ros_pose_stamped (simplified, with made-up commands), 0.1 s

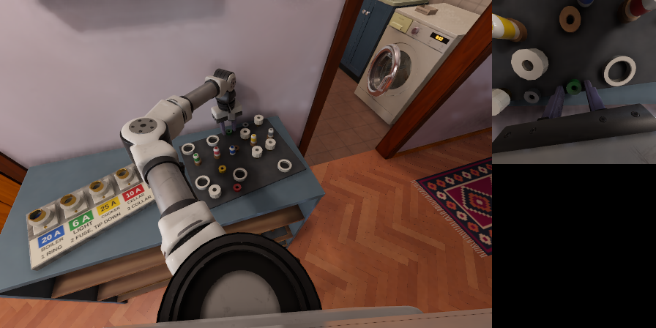R 868 31 829, -1 0 -100, -44 90 1, 38. Base. Camera 244 -5 1418, 60 -4 -80, -6 -100 0
pose: {position: {x: 0.8679, y: 0.0308, z: 0.8293}, orientation: {x: 0.223, y: -0.975, z: -0.003, w: 0.006}}
gripper: {position: 0.0383}
base: {forward: 0.0000, left: 0.0000, turn_left: 0.000}

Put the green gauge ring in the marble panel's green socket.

pose: {position: {x: 0.8678, y: 0.0307, z: 0.8273}, orientation: {x: 0.223, y: -0.975, z: -0.003, w: 0.005}}
